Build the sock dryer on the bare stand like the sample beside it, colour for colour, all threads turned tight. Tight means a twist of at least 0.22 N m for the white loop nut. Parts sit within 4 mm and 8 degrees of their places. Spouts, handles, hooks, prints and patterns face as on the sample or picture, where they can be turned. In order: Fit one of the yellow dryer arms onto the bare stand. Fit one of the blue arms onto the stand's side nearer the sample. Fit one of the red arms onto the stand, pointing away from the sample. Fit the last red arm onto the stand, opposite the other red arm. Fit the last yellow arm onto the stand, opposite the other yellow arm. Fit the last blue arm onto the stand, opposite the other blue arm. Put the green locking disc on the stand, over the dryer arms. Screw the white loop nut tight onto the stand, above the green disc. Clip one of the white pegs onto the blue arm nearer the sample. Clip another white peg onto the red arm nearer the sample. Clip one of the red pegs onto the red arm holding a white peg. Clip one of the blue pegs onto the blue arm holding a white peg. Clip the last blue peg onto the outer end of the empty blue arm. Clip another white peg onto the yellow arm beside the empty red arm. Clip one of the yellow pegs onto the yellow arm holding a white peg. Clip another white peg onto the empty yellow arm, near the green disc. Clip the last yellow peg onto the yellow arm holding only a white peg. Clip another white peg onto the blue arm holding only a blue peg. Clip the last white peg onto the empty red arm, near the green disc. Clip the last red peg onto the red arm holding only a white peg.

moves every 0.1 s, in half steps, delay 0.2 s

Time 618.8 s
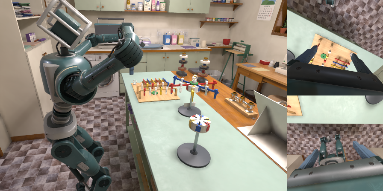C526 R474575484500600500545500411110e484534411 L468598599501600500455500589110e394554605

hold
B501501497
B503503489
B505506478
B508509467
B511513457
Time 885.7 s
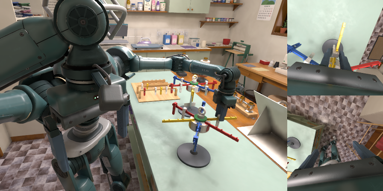C526 R477557314500600500432500427110e412536295 L589612429500600500512500401027e545563488

L492452527502500501505
L481468559
L470486587500498500500
L463498610
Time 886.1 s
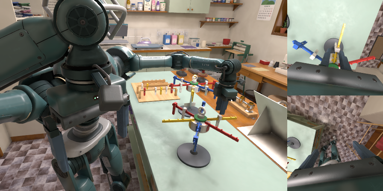C526 R477557314500600500432500427110e412536295 L588602432501600500512500401032e543559493

L459500619499498502500
L458502623
L458502623502498501500
L456502622500498500500
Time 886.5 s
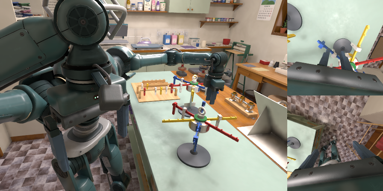C526 R477557314500600500432500427110e412536295 L580601456501600500514500401032e533561516

L456502622499498502500
L458500623501496502500
L460500622
L458500623502498501500
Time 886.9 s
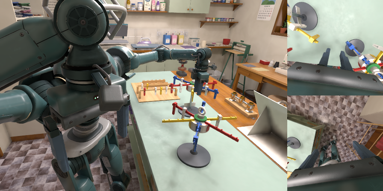C526 R477557314500600500432500427110e412536295 L571601482501600500515500401032e516561534

L458502623500498500500
L458502621
L458502623500496500500e413500533
L458502623
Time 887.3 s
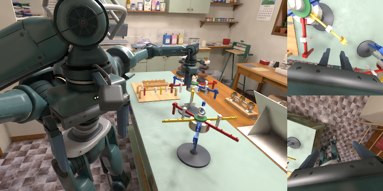C526 R477557314500600500432500427110e412536295 L562601508501600500517500401032e496559545

L458502623
L458502623502498501500
L458502623502496501500e443502508
L460502624
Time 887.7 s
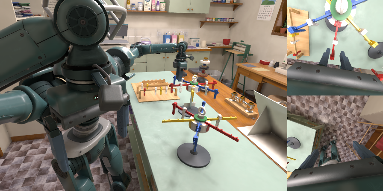C526 R477557314500600500432500427110e413536295 L552602537501600500519500402032e479559549

L458502621500498500500
L460506615
L465516604500498500500
L473542586e489508501
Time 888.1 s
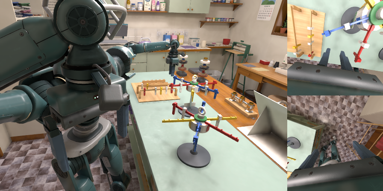C526 R477557314500600500432500427110e413536295 L544602560500600500521500402032e470559550

L476570574502498501500e493516502
L478592569
L479602565
L482606555
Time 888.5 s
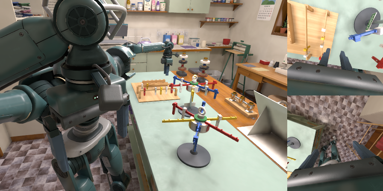C526 R477557314500600500432500427110e412536294 L538613578500600500522500402032e469561550

Re500502500 L485602545e521522498
L490580533e520520497
L493556523e519518499
L497528512
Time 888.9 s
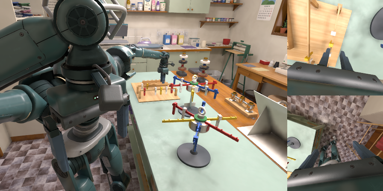C526 R477557314500600500432500427110e413536294 L534635589500600500522500402032e473564550

hold
hold
L500498500500498500500
L500500500
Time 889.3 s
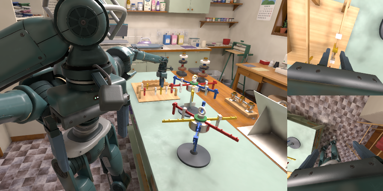C526 R477557314500600500432500427110e413536295 L534640591500600500522500402032e475565550

hold
hold
hold
L502516499
L504532499500502500500
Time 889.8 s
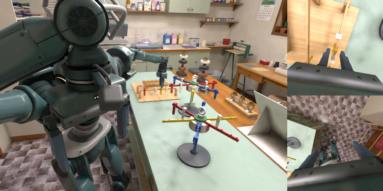C526 R477557314500600500432500427110e413536295 L534640591500600500523500403032e475565550

L504532501
L501522502
L500512500
hold
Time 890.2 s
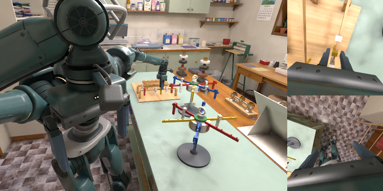C526 R477557314500600500432500427110e413536295 L535646591500600500522500402032e477566550

hold
L500500500500500500468
hold
hold
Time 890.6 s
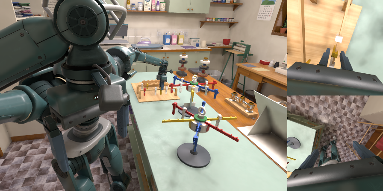C526 R477557314500600500432500427110e413536295 L535647591500600500522500402027e478567549

hold
hold
hold
L499478502
L499452504
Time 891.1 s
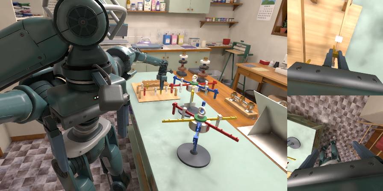C526 R477557314500600500432500427110e413536295 L535647591500600500522500402016e478567549

L496420505
L498396501e478482504
L502386492e477482501
L509388478e483482501
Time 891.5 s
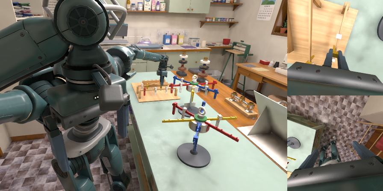C526 R477557314500600500432500427110e413536295 L534631592500600500522500402016e473563550

L520392454
L530396434
L535400423
L536404419
